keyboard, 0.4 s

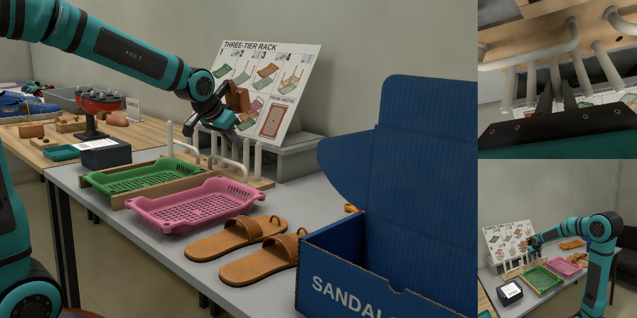R -6 318 1197, 47 78 41, -66 0 76, 18. Base. Camera 1195, 0 29 96, 100 -1 0

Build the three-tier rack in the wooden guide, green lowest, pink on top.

> d1 r8 w1 x18
